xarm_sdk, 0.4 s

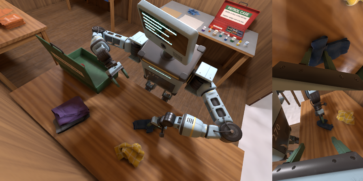R 325 -179 249, -1 77 -64, 100 -1 -3, 91. L 382 142 22, 10 -34 -93, 27 -89 36, 37. Base. Camera 785 160 941, -53 -26 -81, -57 81 11
right.set_servo_cartesian([325.3, -179.2, 248.7, -177.4, -50.1, 87.3])
right.set_gripper_position(704)
left.set_servo_cartesian([381.8, 141.8, 21.7, 159.0, 0.0, 16.6])
left.set_gripper_position(290)
base.move(0.0, 0.0, 0.0)

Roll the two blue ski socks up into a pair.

right.set_servo_cartesian([325.5, -179.5, 248.8, -177.3, -50.1, 87.3])
left.set_servo_cartesian([383.2, 137.3, 21.5, 152.0, 0.3, 16.6])
left.set_gripper_position(209)
base.move(-0.1, -0.1, 0.0)
